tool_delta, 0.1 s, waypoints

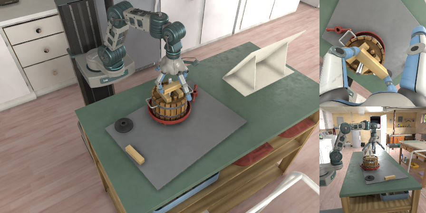R 48 748 869, 0 100 0, -83 0 -56, 99, tips 0 -59 157, 122 0 140, 0 58 158, -122 0 139. Base. Camera 1832, -1 71 70, 100 1 0

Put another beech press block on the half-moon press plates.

R497492506500500504485t500512499i499500500m500483498r500500500 B500500499
